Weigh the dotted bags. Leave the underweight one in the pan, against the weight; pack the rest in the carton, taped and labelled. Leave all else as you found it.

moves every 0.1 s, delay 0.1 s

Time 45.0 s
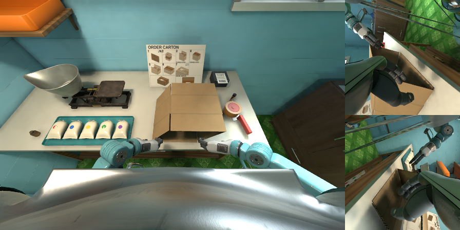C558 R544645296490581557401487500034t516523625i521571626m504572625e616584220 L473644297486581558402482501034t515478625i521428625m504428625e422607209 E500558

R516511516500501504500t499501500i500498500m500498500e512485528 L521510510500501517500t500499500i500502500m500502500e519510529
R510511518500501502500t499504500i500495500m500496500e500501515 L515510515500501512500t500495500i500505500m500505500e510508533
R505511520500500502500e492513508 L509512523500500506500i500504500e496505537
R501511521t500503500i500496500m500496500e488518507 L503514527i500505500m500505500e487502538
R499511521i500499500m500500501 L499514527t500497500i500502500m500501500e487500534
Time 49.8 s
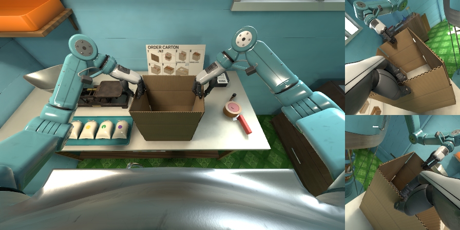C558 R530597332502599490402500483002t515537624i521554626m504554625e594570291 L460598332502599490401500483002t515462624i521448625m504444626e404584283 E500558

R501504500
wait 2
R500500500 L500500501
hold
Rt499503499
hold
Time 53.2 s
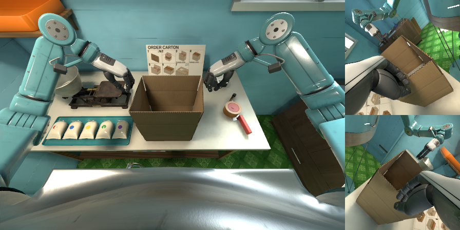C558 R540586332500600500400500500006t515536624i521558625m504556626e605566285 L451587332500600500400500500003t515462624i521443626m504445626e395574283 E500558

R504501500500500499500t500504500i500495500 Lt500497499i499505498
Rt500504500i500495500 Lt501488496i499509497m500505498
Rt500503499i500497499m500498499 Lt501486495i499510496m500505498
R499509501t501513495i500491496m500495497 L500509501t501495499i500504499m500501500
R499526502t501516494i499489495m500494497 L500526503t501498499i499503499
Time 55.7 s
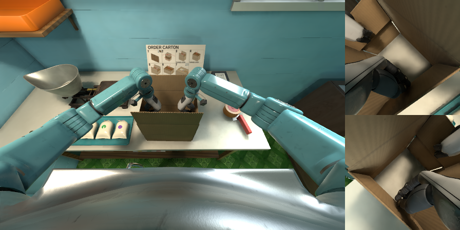C558 R524634333551586500414551500000t514545622i522553626m504550625e576578294 L465634333449586500414449500000t514454621i523450625m504450625e417585289 E500558

Rt501507497i499493497m500497498 Lt501498500i499504499
R502500501t502516492i499487494m501494496 L498500501t502499501
R493492501500500504500t502520490i498485493m501493496 L507492501500500496500t502498500i499505498
R477478500500500512500t501512494i498491496m501496498 L523478501500500488500t502497500
R472464499500500519500t500501499i497499500m500497499 L528465501500500481500t502495498i498506497m501503498
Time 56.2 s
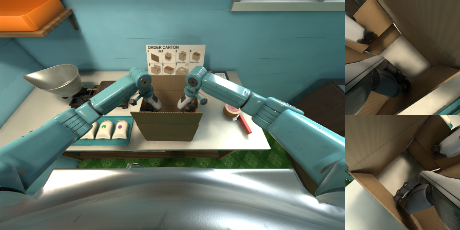C558 R521631333547588500412547500000t515552619i525546623m504548624e577578294 L468631333453588500412453500000t513454622i523450625m504450625e417585289 E500558

R480456498500500523500t498490504i498506503m500500501 L519456501500500477500t503494498i498507497
R490451497500500524500t499489504i499505503m500502501 L510451503500500476500
R494447494500500523500t499490503i500504502e524495494 L506448506500500477500t503493498m500504498
R494447489500500522500e522496494 L506448511500500479500i498508497m500505498
R492449483499500521500t498491503 L508449517500500479500t503491497i498509496
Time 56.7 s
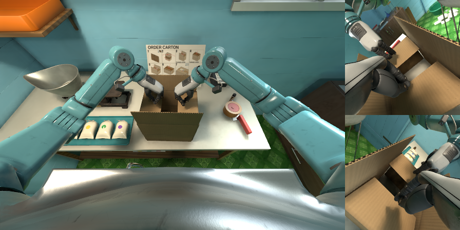C558 R512609332512599500401512500000t514550619i523551626m504548625e585576292 L477609334488599501401488500000t513453622i522450625m504449625e413583289 E500558

R490455476498500521500t498491502i501503501 L511454524500500479500i498510496
R487461469498500522500 L512460530502501479500i499510496
R484473461496501522500t497491502i501504501 L515472537506501479500t503498499i500505498m500503498
R482488454493501520500t497491502i501504501 L519487543510502480500t502503501i501501500m500501500
R480498451492501519500 L520498546513502481500
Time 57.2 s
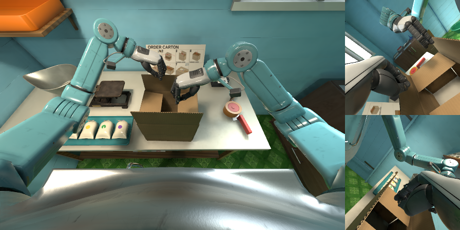C558 R503586315469595497405469502000t515548618i524552626m504547624e593580285 L485586351531595506405531503000t513453622i522450625m503450625e418577295 E500558

R479502450491501519500 L521502548515502481500t501502500
R484502461493501515500 L516503537512501486500t501503500i500501499m500500499
R493501482t496493502 L508503518507500494500
R498500496499500502500 Lt501501500
hold
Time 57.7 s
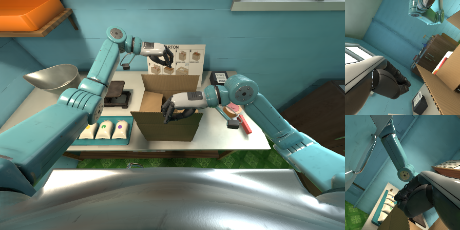C558 R495586296447584489415448507000t513543619i524553626m504549625e595592271 L494586369553582520415551513000t513457622i522451625m503449625e430573300 E500558

Rt499502500i500498500m500499500
Rt500512495i498491496m500495497
R500504500t499489502i499501500m500501500 L501503500t501500500
R497521501500501500500t499488502i499503501 L502520499500501500500i501498501m500501500
R495535504500502500500t499488503 L504535496500502500500
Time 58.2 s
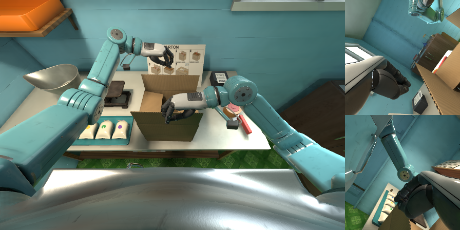C558 R495586296447584488415448508000t512543619i523548624m503550625e595592270 L494586369553582521415551513000t513457622i522452625m503449625e430573300 E500558

R496529516t500494502 L504530484t501501500
R498517529500501500500t501498502i499499500 L502517471500501500500
R500511536t502500501m500499500 L499512465
R501513536t502502501 L499513464t500501500e480525474
R501518536t502501500i499496499 L500518465
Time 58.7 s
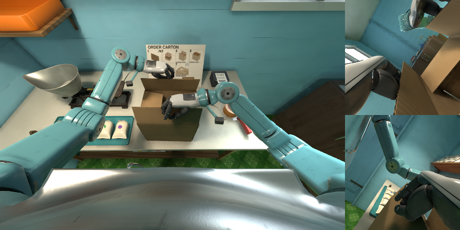C558 R493599308446584489416447509005t512531623i522552626m504551625e591595270 L495599357553582520415551515000t513457622i523450626m503450625e428586291 E500558

R501523535t503511497i499490496m501496498 L500524466
R501528531t504520492i498484492m501492496 L499529470
R502530526t504522492i498486493m501492496 L500532476
R502531516t503515495i499490495m500494497 L500532486499501500500
R502524506t502505498i501493497m500498499 L499525495t501500500m501501500
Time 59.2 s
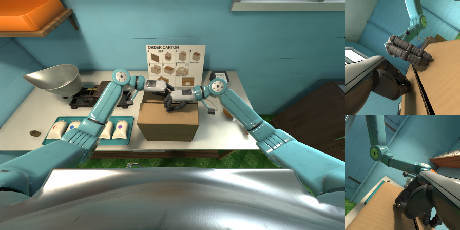C558 R494612324446584489416447509000t513539621i520546624m505547623e584595275 L495612343554582520416551515000t512457622i523450626m503450625e421597278 E500558

R504496495t502500500i502497499m499500500 L497497506t502497500i499504499m501503499
R509474487t502495502m500500501 L492472513
R517457488 L483456515t501498500
R527456493t502499501i499500500 L474456508t502496499
R536462501t502502501i499499500 L464463498t502495499i498504498m500503498
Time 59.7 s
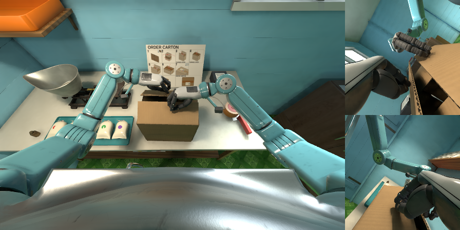C558 R499602320447584490415448510000t514536622i522546624m504548624e588593274 L490602346553582520415551515000t513456622i523450626m504449626e419594280 E500558

R542470508t502504500 L457469491t502494499i498505498
R545473512t502504499i499497498m500499499 L454473488t502493498i498506497
R543476512t502506499i499496498 L457476488t503492498i498508497m501504498
R527485507t502503500i500498499m500500499 L474486493t503491497m501505497
Rt501498501i500501500m500502501 L491495498t502499500i500503499m500502499
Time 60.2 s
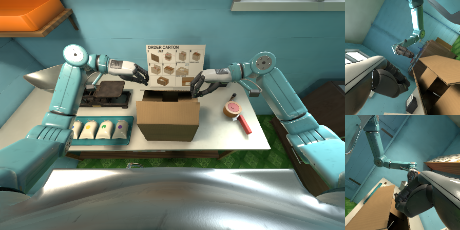C558 R521586325447584490415447510000t514538623i521547624m504548624e601585274 L467586341553582520415551515000t513454623i521449626m504449626e404589278 E500558

Rt501497501m500501501 Lt502501500i501502499
Rt501497500 Lm500502499
R500500500t502503499i500497499m500499499
Rt502514495i499491496m500496497 Lt501500500
R500510494t502514495i499490496m500496498 L501510506
R500526484t502510497i499493497 L501528517i500501500
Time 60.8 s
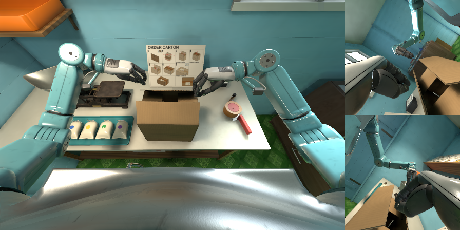C558 R522586325447584489415448510000t515538623i521547624m504548624e602584274 L467586341553582519416551515000t513456623i522449625m504449626e403588278 E500558

R511526481500501500500t501501500i500498499m500501501 L514529519
R530509488499503500500t501496501i500501500m500502501 L535512512
R539496502496509501500t500495501i501504501m500505502 L550493503499498500500
R534495519492517502500t500488501i501512502m500513502 L554482496497496499500t501500500
R526499532488525503500t500482501i500521502m500523502 L544482492492491497500t501505501i501497501m500497501
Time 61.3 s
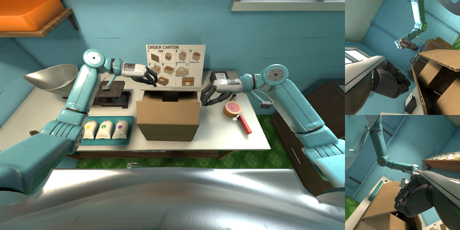C558 R532593320446583491417447517000t515536623i521549625m504549624e609585262 L480593347554582519416552514000t513456623i523449626m504449626e413589282 E500558

R521504538486529503500t500482501i499521501m500525501e509494493 L527489493486484495500t500524504i501481504m499480503
R521507539486531504500t501489500i499515499m500516499 L514495493482480493500t499539503i501459502m499462502
R523509538487532506500i500510499m500508499 L508497493481479493500t500543500i501457499m501462500
R527510536488532508500 L505499494480478493500t501531498i498471497m501476498
R530512534488532509500 L503500495480478492500i498485497m501485497
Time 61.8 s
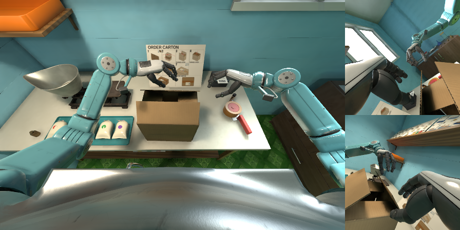C558 R545595339437578502443453567043t515517624i521574626m504576625e614582258 L494588343556582513422557476061t513490626i524414629m503416629e417595279 E500558

R533515531489532510500 L502500495480478492500t501506499i498492498
R536517527490532511500 L501500495480478493500
R539519523491532512500 L501501495480479493500i499499499
R543522519493533513500 L501501494480479493500t501500500
R545524514495533514500 L501501494480478493500i499502500e514510488
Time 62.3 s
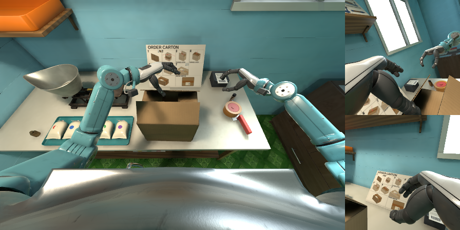C558 R564602356431567527501464593046t515516624i521577625m504577625e616582252 L496588340563578507450548428092t515506624i522399626m504401626e420601270 E500558

R545526507496532515500 L501501495480478493500e510507492
R548530500498532515500 L501501495480478493500e505503496
R551535492499532515500 L501501494480478493500e504501500
R549538483501531514500 L501500495485483495500e502499502
R546541474503530513500 L501500498493492497500e500499502
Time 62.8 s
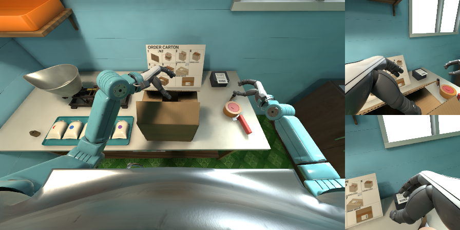C558 R587614360438552559557478579046t515516624i521577625m504577625e603598239 L496588338569572507486522403091t515506624i521401626m504401626e425605266 E500558

R540542466504527513500 L500500500
R533543459505524512500
R526542455505520510500
R519541453506517509500
R512540458506513508500
